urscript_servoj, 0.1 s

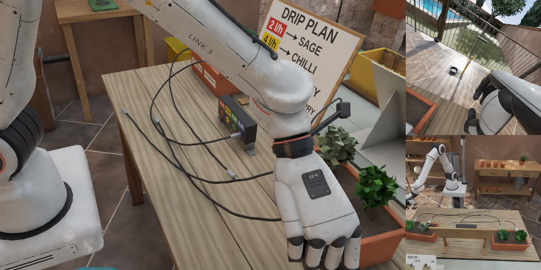R joints 23 17 113 -66 53 97, 533 -329 164, 10 -2 -100, -11 -99 1, 12, tips 24 43 155, 25 91 157, 9 61 105, -14 57 94, -30 55 85. Torso joints 518. Base. Camera 210 -583 683, 30 75 -59, 93 -38 0
servoj([0.4058, 0.2947, 1.9750, -1.1465, 0.9239, 1.6932])
rq_move(232)
set_thumb([0.024, 0.043, 0.155])
set_index([0.025, 0.091, 0.157])
set_middle([0.009, 0.061, 0.105])
set_ring([-0.014, 0.057, 0.094])
set_little([-0.030, 0.055, 0.085])
set_torso([0.518])
set_base([0.000, 0.000, 0.0000])

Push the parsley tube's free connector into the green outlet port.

servoj([0.3827, 0.2658, 2.0191, -1.1543, 0.8989, 1.7030])
set_index([0.024, 0.091, 0.157])
set_middle([0.009, 0.062, 0.105])
